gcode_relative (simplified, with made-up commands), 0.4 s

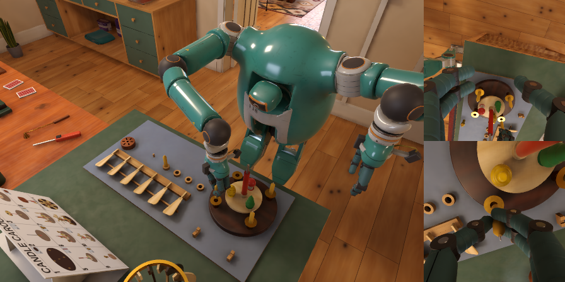R 503 27 131, 0 1 -100, 33 94 1, 0, tips 0 -9 145, 12 4 145, -12 11 147. L 392 365 306, 0 0 -100, 99 17 0, 50, tips 0 34 145, 12 -33 147, -12 -33 147. Base. Camera 946 321 850, -59 -41 -69, -58 81 0

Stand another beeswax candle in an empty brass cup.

T1 G91 G1 X-2.2 Y-4.0 Z-15.5 A1.3 B-3.0 C-0.1 S0.0
T2 G91 G1 X0.0 Y0.0 Z0.0 A0.0 B0.0 C0.0 S50.3
